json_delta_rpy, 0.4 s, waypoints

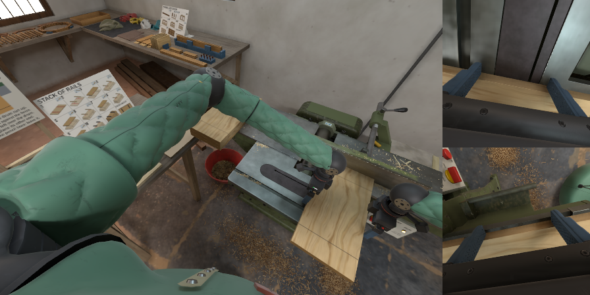R 527 -468 852, -1 -1 -100, -94 34 0, 109. L 606 -252 851, 0 1 -100, 94 -34 0, 110. Base. Head 16 49. Camera 135 11 1581, 63 19 -75, 27 -96 -1

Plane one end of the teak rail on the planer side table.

{"right": {"position": {"x": 13.2, "y": 31.8, "z": 0.3}, "rotation": {"roll": 0.9, "pitch": -0.5, "yaw": 0.2}}, "left": {"position": {"x": 7.6, "y": 19.5, "z": 0.3}, "rotation": {"roll": -0.7, "pitch": 0.1, "yaw": 0.1}}, "base": {"forward": -0.1, "left": 0.1, "turn_left": 0.0}, "head": {"pan": -0.2, "tilt": -0.1}}
